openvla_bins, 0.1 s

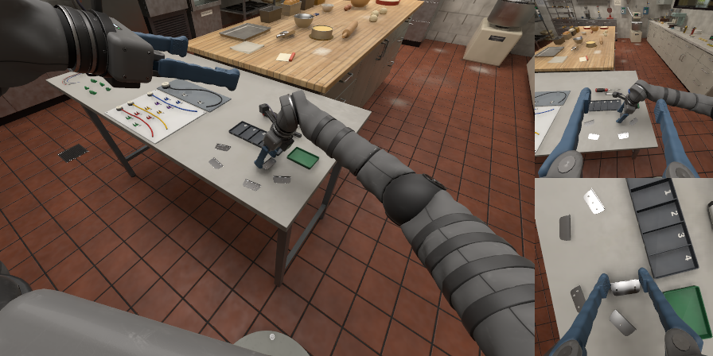R -5 -71 778, -30 41 86, 66 -56 50, 57. L -109 -202 385, 58 -27 76, 73 60 -34, 124. Camera 565, 0 -67 -75

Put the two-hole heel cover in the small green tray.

132 125 125 128 137 139 108 128 128 128 128 128 128 255
